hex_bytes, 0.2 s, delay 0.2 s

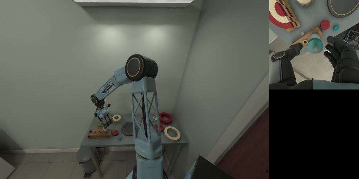R -285 669 593, 1 100 0, 82 0 -57, 79, tips 0 -51 176, 30 50 178, 0 50 178, -30 49 178. Camera 1722, 0 48 88, 100 0 0

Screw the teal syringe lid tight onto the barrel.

7FF7FD8048097E369B9FB80085D80080079F8008007AB80080079F800
